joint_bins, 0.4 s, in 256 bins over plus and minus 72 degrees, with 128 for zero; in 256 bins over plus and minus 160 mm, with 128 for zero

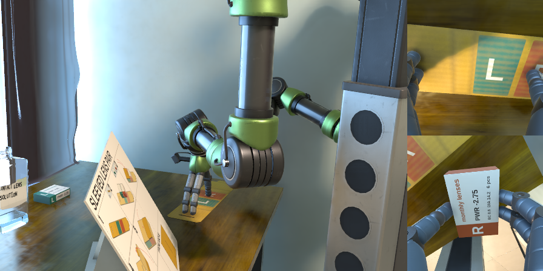R joints -1 -14 120 41 -99 103, 370 -145 831, 0 0 -100, -5 -100 0, 51, tips 0 -34 145, 12 34 147, -12 34 147. L joints -22 -10 105 27 -65 134, 405 42 765, 0 0 -100, 46 -89 0, 126, tips 0 75 145, 12 -74 146, -12 -74 146. Torso joints 631. Base. Camera -575 942 1272, 71 -66 -23, -67 -74 4

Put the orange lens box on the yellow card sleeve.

128 128 128 128 128 128 73 128 128 128 128 128 128 128 128 128 118 115 139 124 135 137 255 128 128 129 128 128 129 128 128 128 128 128 128 128
